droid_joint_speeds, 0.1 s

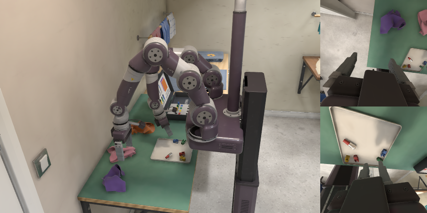R joints -11 46 26 109 -14 20 1, 292 -161 121, -32 -15 -93, 43 -90 0, 29. L joints 14 21 14 116 0 30 -13, 391 268 291, 0 0 -100, 0 -100 0, 94. Torso joints 901. Base. Camera -45 1204 1040, 24 -85 -47, -97 -24 -6

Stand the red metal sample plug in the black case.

[-0.49, 0.27, -0.15, -0.29, 0.07, 0.54, -0.18, 0.69, 0.00, 0.00, 0.00, 0.00, 0.00, 0.00, 0.00, 0.00, 0.000, 0.000, 0.000, 0.00]
